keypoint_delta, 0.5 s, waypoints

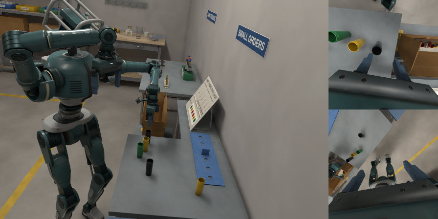R -192 384 923, 0 100 0, -58 0 -81, 110. L 0 721 1273, 1 100 0, 16 0 99, 58. Base. Camera 1685, 5 44 90, 99 -12 0

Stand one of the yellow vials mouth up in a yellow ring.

R500500500 L489505416552501472447500523 B500500500
